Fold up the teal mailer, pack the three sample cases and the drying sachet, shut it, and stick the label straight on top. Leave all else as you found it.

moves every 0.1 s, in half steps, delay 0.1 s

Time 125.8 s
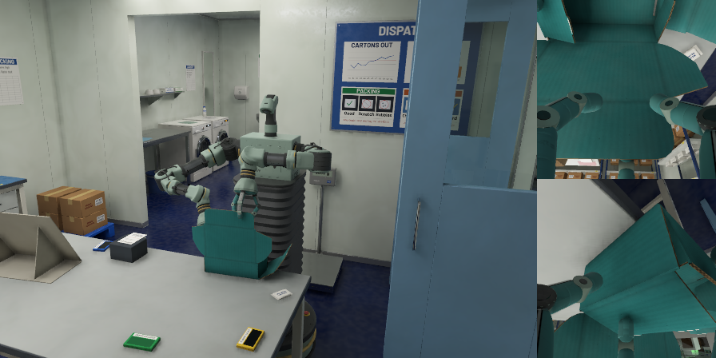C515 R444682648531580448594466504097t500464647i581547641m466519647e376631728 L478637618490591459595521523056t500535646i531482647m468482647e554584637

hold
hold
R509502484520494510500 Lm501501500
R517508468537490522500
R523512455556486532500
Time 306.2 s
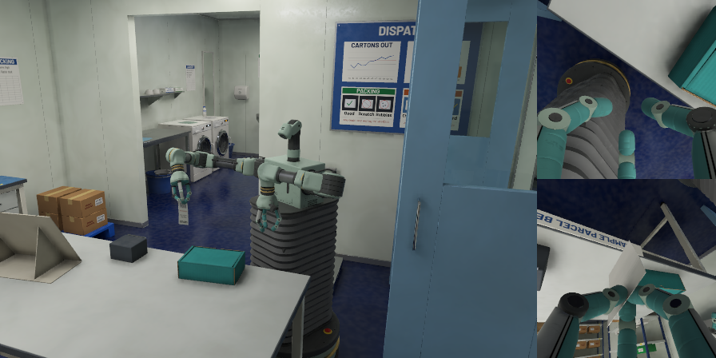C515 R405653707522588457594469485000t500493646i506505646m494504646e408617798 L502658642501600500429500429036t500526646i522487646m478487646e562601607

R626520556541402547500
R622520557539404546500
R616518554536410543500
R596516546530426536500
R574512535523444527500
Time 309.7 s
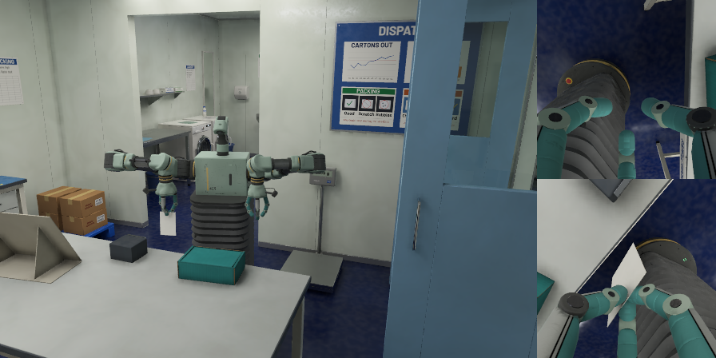C515 R385659685500600500514500599000t500493646i506505646m494504646e321604711 L490658679501600500503500400036t500526646i522487646m478487646e558601700

hold
hold
hold
R512494486501478507500 L493496491498502499500
R531490472503452514500 L492496477
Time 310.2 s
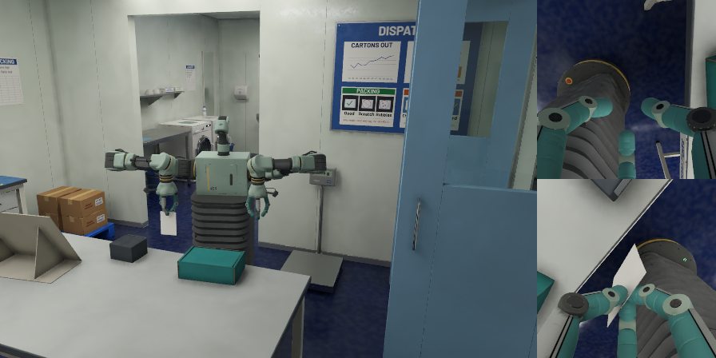C515 R386659685499600500513500599000t500493646i506505646m494504646e321603711 L491658679501600500503500400036t500526646i522487646m478487646e558601699

R554484453503424523500 L489494459496504500500
R567484443504408528500 L485494442493506501500
R572482437505398530500 L480492429492508503500
R572480435505394530500 L475490418490510502500
R572480435507392531500 L471488412490512502500
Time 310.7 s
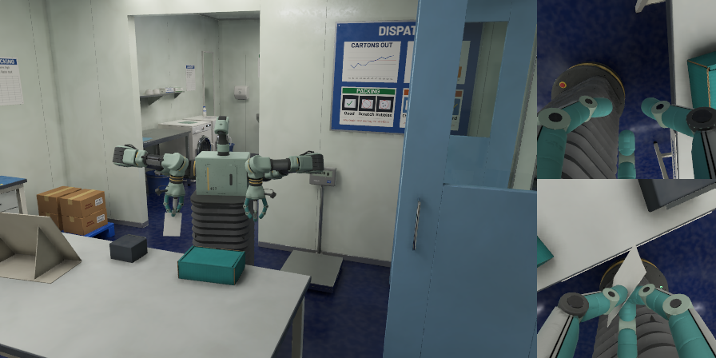C515 R397656674483599498458495591000t500493646i506505646m494504646e340593698 L488657668500600497499497400036t500526646i522487646m478487646e553600696

R572480437505392530500 L470488410488512502500
R572480437504392532500 L471488408488512502500
R570480436504392532500 L471490408488510502500
R570480436504390532500 L471490408488510502500
R570480436506390533500 L469490407488510502500
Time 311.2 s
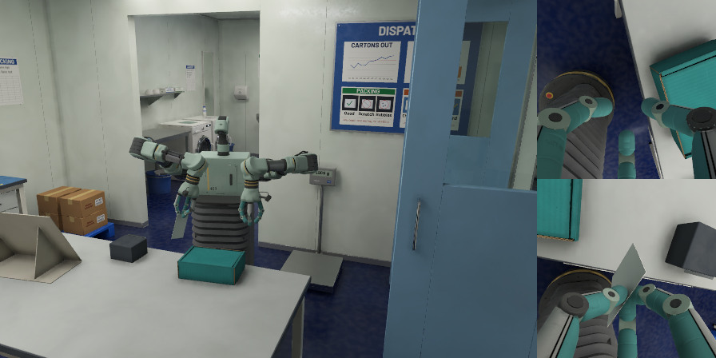C515 R410653661469594484412478543000t500493646i506505646m494504646e363582693 L483656650498600490492490401036t500526646i522487646m478487646e545599690

R570480436507390531500 L469490407488512502500
R568480435507392531500 L469488407488512502500
R568480435505392530500 L469488407488512502500
R568480435505392530500 L469488407488510502500
R568480435504390532500 L469488407488510502500
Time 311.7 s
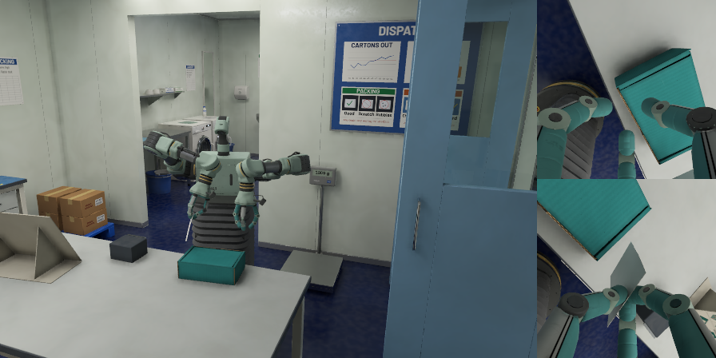C515 R425649647469588463415458470000t500493646i506505646m494504646e378577692 L477654630496599484484483403036t500526646i522487646m478487646e535599685

R566482434504390532500 L469488407488510502500
R566484434504390532500 L471490408488510502500
R562490433500392532500 L471490412488510502500
R557512430489402537500 L474490422489510500500
R547536428476416538500 L478490433491508501500
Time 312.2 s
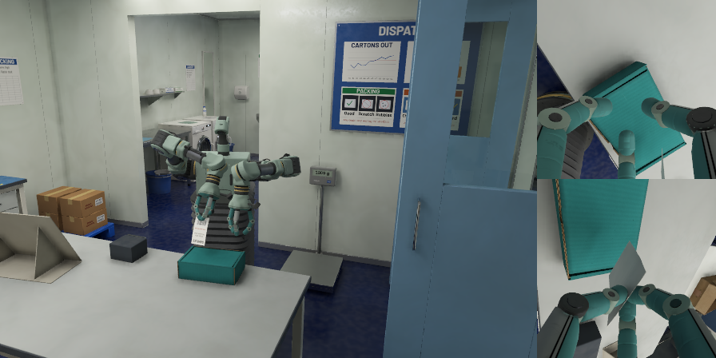C515 R437648633482582446463443426000t500493646i506505646m494504646e385577692 L471653613493597478478477405036t500526646i522487646m478487646e523600679

R530556439465442533500 L483492447494506500500
R515566454460466523500 L486494460494504500500
R504550476469484513500 L490496476496504500500
R500530489
L496496498
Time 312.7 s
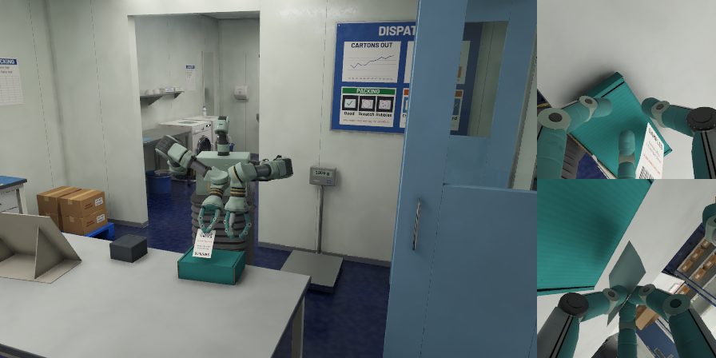C515 R440657625485568428486427434000t500493646i506504646m494504646e391583688 L470652606493597476475475406036t500526646i522487646m478487646e517601677

hold
R498500504
hold
hold
hold
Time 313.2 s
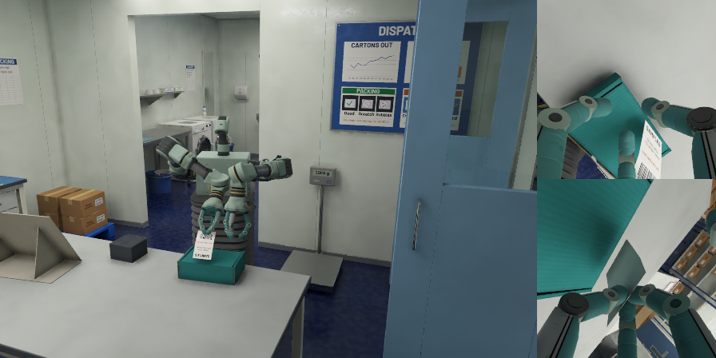C515 R440657625485567427486426434000t500493646i506504646m494504646e391583688 L469652606493597475475474407036t500526646i522487646m478487646e517601677

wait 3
R502512512 L478502506
R504526521500502500500e507522488 L455510510
R507540531 L420518515
R507544535 L399524519
R506544537 L383528521
R506544537 L378532523
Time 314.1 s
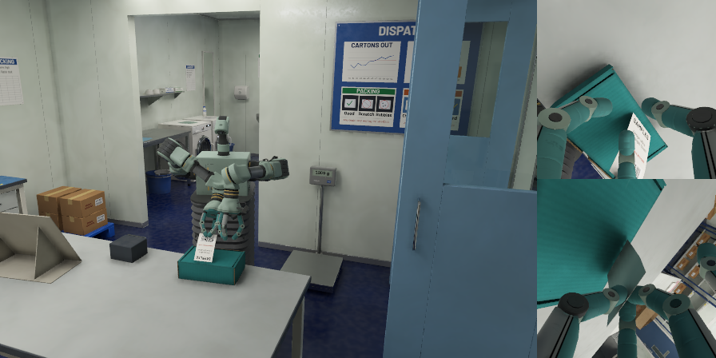C515 R442663629484567427486426434000t500493646i506504646m494504646e393586686 L459655608493597475475474407036t500526646i522487646m478487646e508603675

R507546535 L382542523
R508548534 L395552524
R506550528 L425564519
R505550526 L456568517
R504536517 L483564510
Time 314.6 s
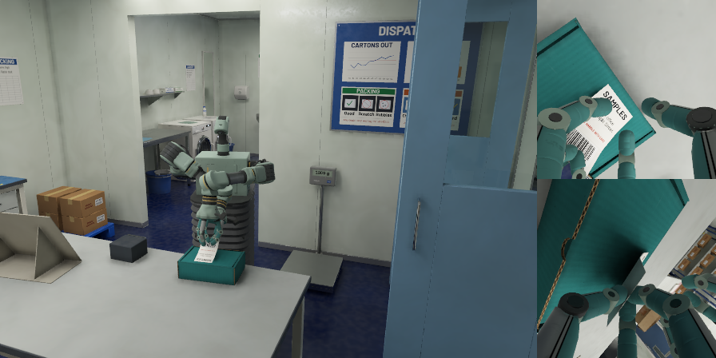C515 R443672635484567427486426435000t500493646i506504646m494504646e397591685 L439664611493597475475474407036t500526646i522487646m478487646e496608673

L495558507
R501506507 L500552504
R500500504 L500548504
L500542504
L500536504
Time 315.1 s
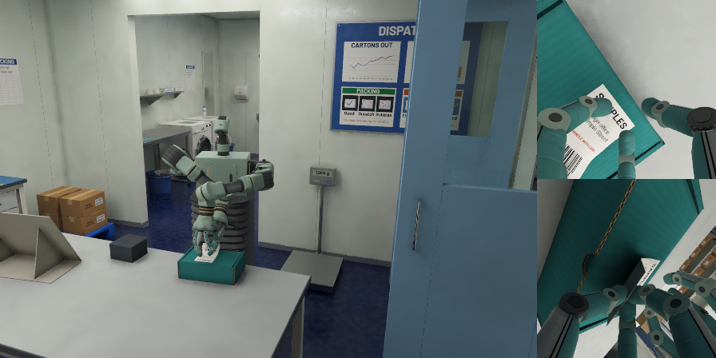C515 R443676636484567427486426435000t500493646i506504646m494504646e398592684 L438675612493597475475474407036t500526646i522487646m478487646e496615672

L501526503
L501522503
hold
hold
L499508502500502500500
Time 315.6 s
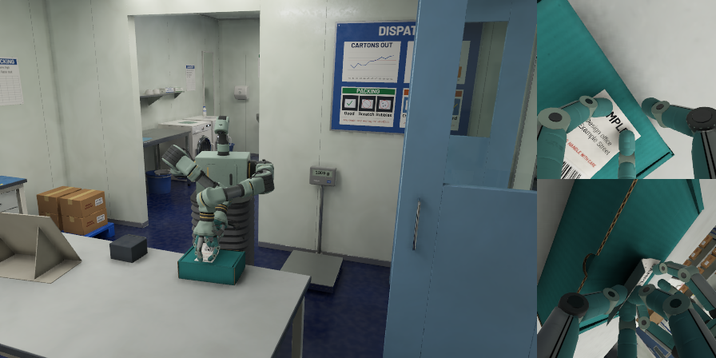C515 R443676636484567427486426435000t500493646i506504646m494504646e398592684 L438680612493597475475474407035t500526646i522488646m478488646e496617672

Li501498501
Lm500498501
Li502498501
hold
Li502498502
Lm500497501
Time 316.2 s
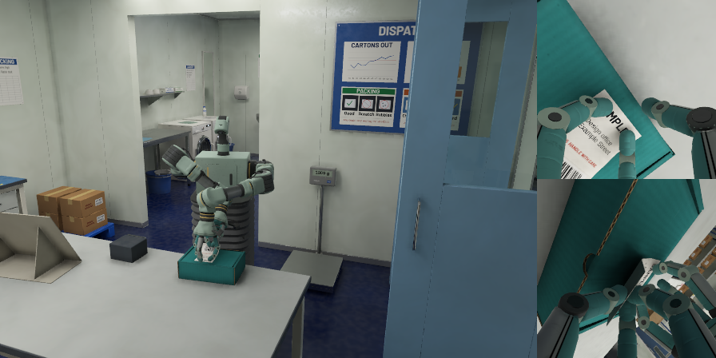C515 R443676636484567427486426435000t500493646i506504646m494504646e398592684 L438680612492597475474474407035t500526646i522488646m478488646e496617672

R500498500 Li502497502
hold
hold
hold
Rt500505497i494496496m506496496 Li503497502m500497501
Rt500500501i499500500m501500500 L499510502
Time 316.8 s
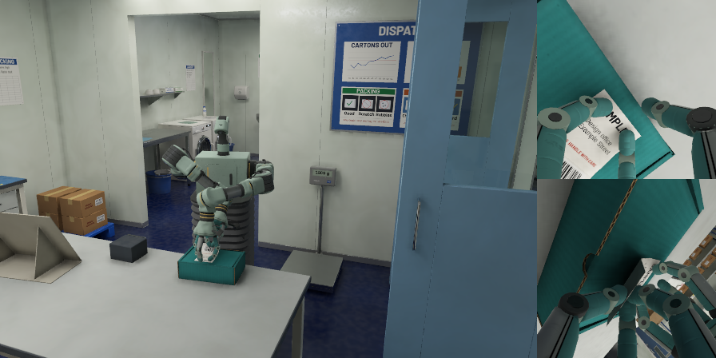C515 R443676636484567428486426434000t500493646i506504646m494504646e398592684 L438680612492597475474474407035t500526646i522488646m478488646e496617672

Rt500498500i501501500m499501500 Lm499496501
Rt500497500i502501500m498501500
Rt500496499i503502499m497502499
Rt500492500i507504500m493504500
R501498507t500491500m493504500 Li503497503m499496502
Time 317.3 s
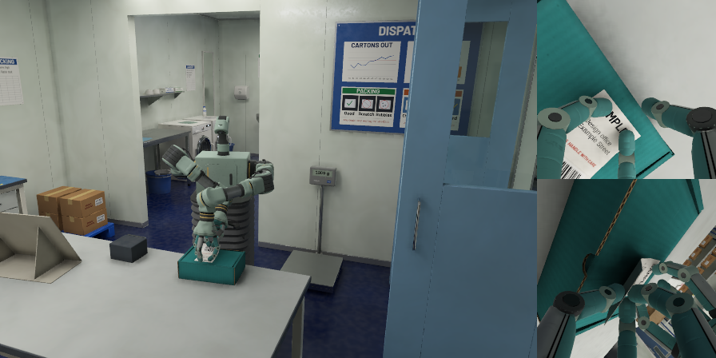C515 R443676636484567427486426435008t500487646i509507645m491506646e398593684 L438680612492597475474474407036t500526646i522487646m478487646e496617672

R501500513t500491501i506502501 Li504496503
R503502519t500494500
R505502526
R507500529m499500500
R507500531 Li504498502
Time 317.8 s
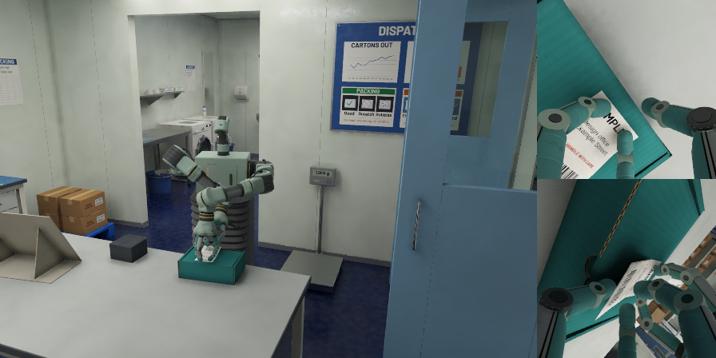C515 R444677638484567427486425435021t500479647i515508646m485510646e399592684 L438679612492597476474475407037t500526646i522485647m478485647e496617672

R508500534t500501500 Li505499502m498500500
R507500540 Li505500502
R509498547t500502500 Lm498501500
R509498551500502500500t500502500 Li505500502
R513494557t500502500 Li506500502m498501501
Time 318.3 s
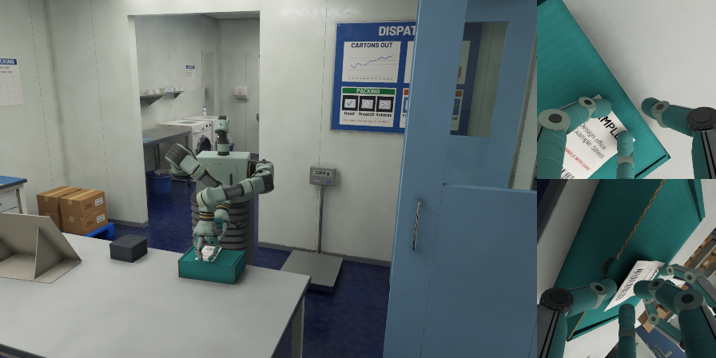C515 R445677645484567427486426435020t500481647i515508646m485509646e402591685 L438679612493597476474474407037t500526646i521486647m478485647e496617672

R515488564 Lm498501501
R515480569 Li506500502m498501501
R514476571 Lm498501501
R510480554 Li507500502
Lm498501501
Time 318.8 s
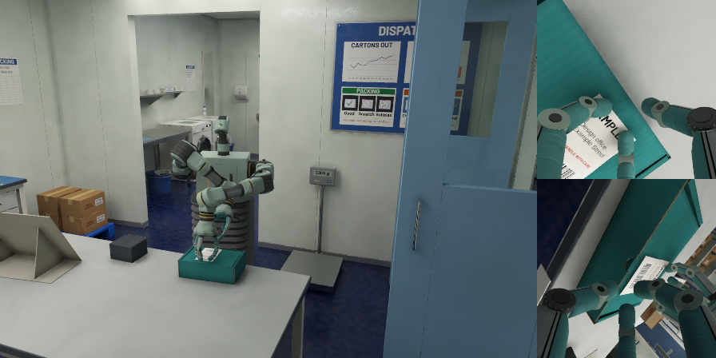C515 R448674658484567427486425435020t500482646i515508646m485509646e408587688 L438679612492597476474475407036t500526646i522487646m478486646e496617672

R501494513 Lm498501501
hold
Lm497501501
Li507500503
hold
L501506498
L501504498
Li508500503
L500504500
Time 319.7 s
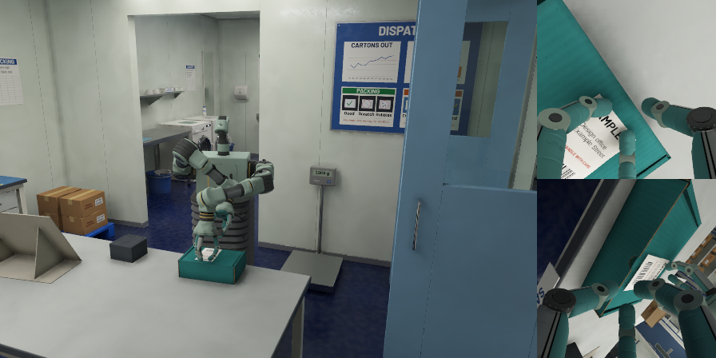C515 R448674659484567427485426435020t500482646i515508646m485509646e409586689 L438679612493597476474475407036t500526646i522487646m477488647e496617672

L500504500
Lm499499500
hold
Lm499498500
Lm501499500
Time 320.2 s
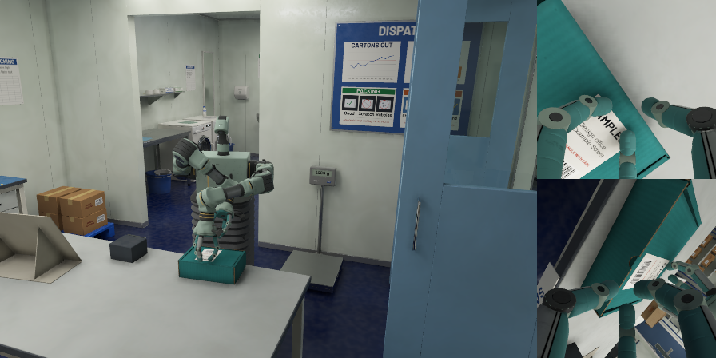C515 R448674659484567427485426435020t500482646i515508646m485509646e409586689 L438679612493597476474474407037t500526646i523488647m476487647e496617672

hold
L501504503i507499502
L502504510m501500500
L505502519
L508504527i507498502
L509504532i506496502
L510506534
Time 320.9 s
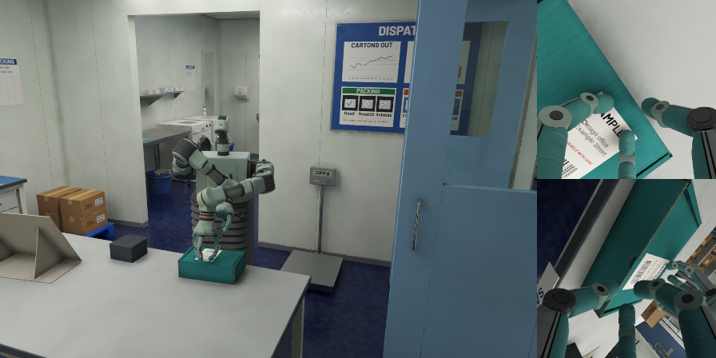C515 R448674659484567427485426435020t500482646i515508646m485509646e409586689 L438679614492597475474474407037t500526646i525491647m478488647e499616672

L507506535
L506506528m500498500
L503506519i503494501
Li502494501
Li500491501
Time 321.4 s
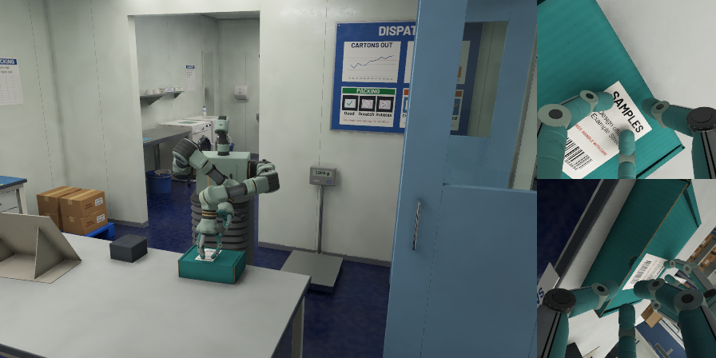C515 R448674659484567427486426435020t500482646i515508646m485509646e409586689 L439680619492596475474474407037t500526646i527492647m478488646e503616672

Li501492502m499498501
Li500492502
L500506506i499492502m498498501
L502504516i499491502
L505506526i499491501
L506506533i498490501m498497501
L506508537i499490501
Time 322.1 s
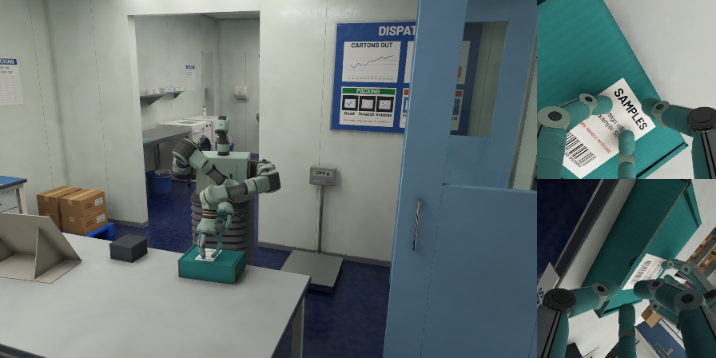C515 R448674659484567427485426435020t500482646i515508646m485509646e409586689 L440680621492596475474474407036t500526646i523488646m478488646e504615672

L508508538
L508510538i501492502
L508510538i502493502
L508510538
L507510540i504493503
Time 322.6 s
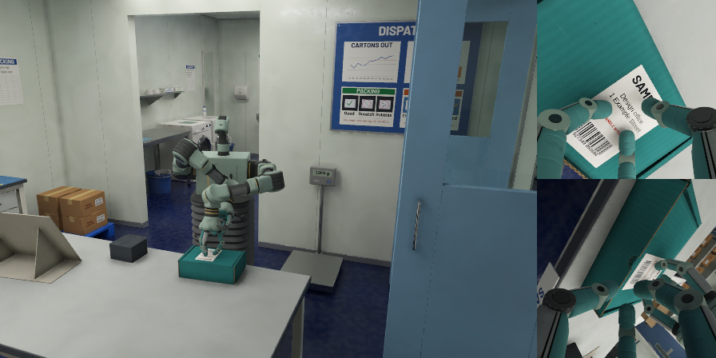C515 R448674659484567427485426435020t500482646i515508646m485509646e409586689 L441680627492596475474473407035t500526646i520486646m478488646e509615673

L507510540
L507512540i505493503m498496501
L509512541i506493503
L509512541
L507510540i507492503m498496502
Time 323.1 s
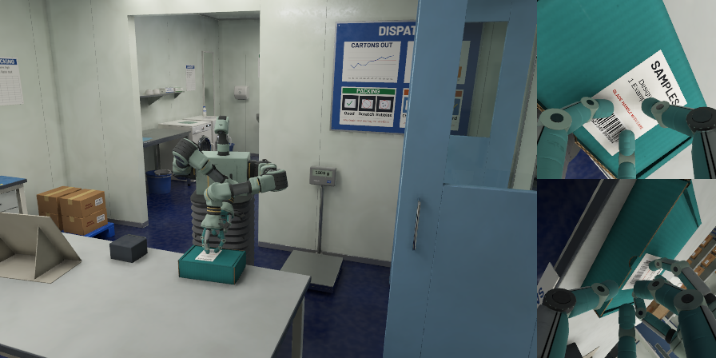C515 R448674659484567427485426435020t500482646i515508646m485509646e409586689 L442680633492596475474473407034t500526646i520488646m478488646e512614673

L507510531i507491503
Li507490503m498495502
Li507490503m497495502
Li507490503
Lm497494502
Li508490503
R499496502
R498488510 L501500507i508490503m496494502
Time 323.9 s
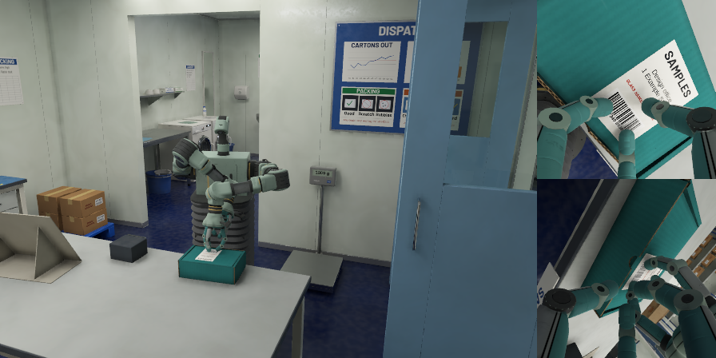C515 R448674659484567427485426435020t500482646i515508646m485509646e409586689 L443680636492596475474473407035t500526646i522488646m478488646e514614674

R495478517 L502488505
R493466527 L502468505i508490503
R493458534e483474510 L501446503i506492503
R490448541e481466516 L504414502i501499501m501502499
R487442547 L513392499i495507498m502504498
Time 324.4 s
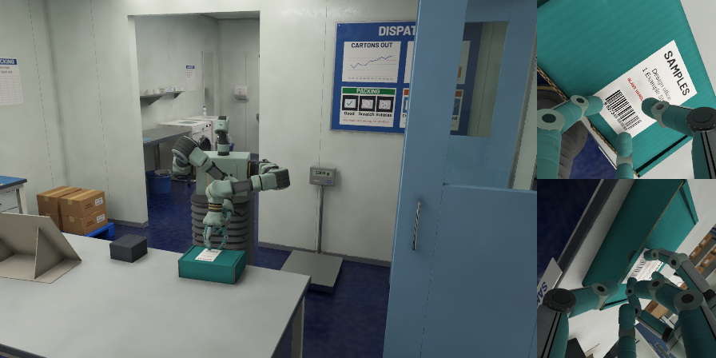C515 R448669662484567427485426435020t500482646i515508646m485509646e407582691 L444676637492597475474474407047t500526646i529478649m475482648e514610674

R486440550 L542390493i494509497
R486440550 L573400487m502503499
R487444547 L600418478i497503499
R490450541 L611432477
R493458534 L604448478
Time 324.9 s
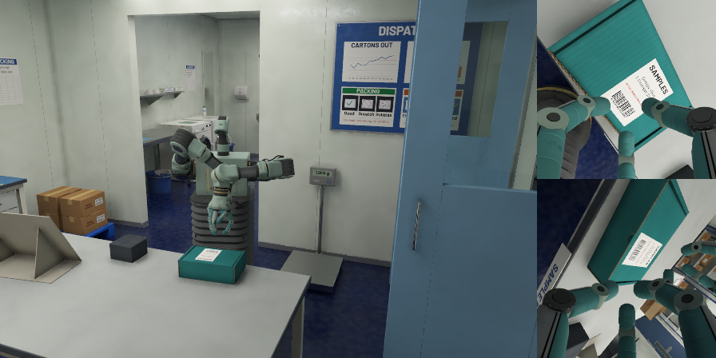C515 R445658671484567427486426435020t500482646i515508646m485509646e405573696 L454658634492597475474474407037t500526646i523486647m477487646e524600680

R493466527 L585460483
R494478519 L556474491
R495486511
hold
L502496501
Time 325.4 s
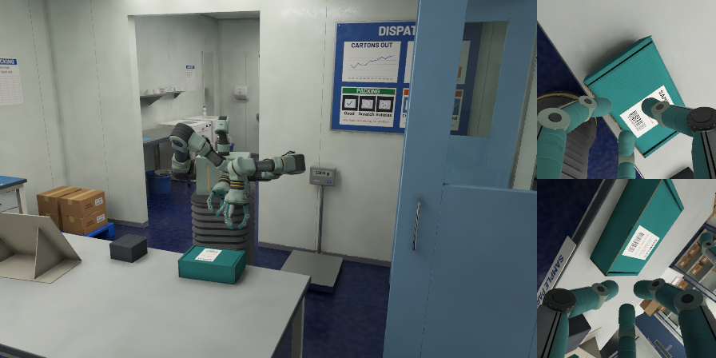C515 R444654675484567427485426435020t500482646i515508646m485509646e404570699 L468652631492597475474474407036t500526646i522487647m478487646e532598683

hold
hold
hold
hold
hold
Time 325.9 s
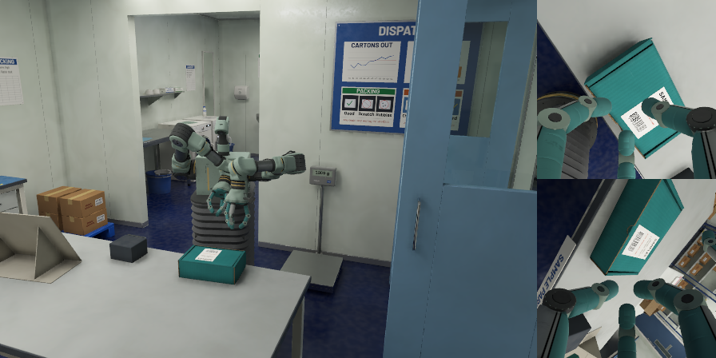C515 R444653675484567427485426435020t500482646i515508646m485509646e404569699 L468652631492597475474474407036t500526646i522487647m478487646e532598683

hold
hold
hold
hold
hold
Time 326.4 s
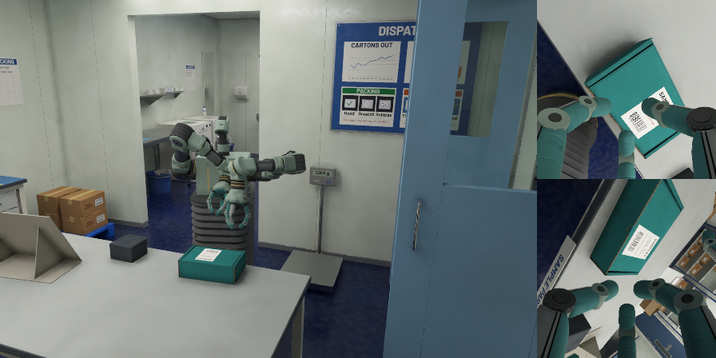C515 R444653675484567427485426435020t500482646i515508646m485509646e404570699 L468652631492597475474474407036t500526646i522487647m478487646e532598683

done
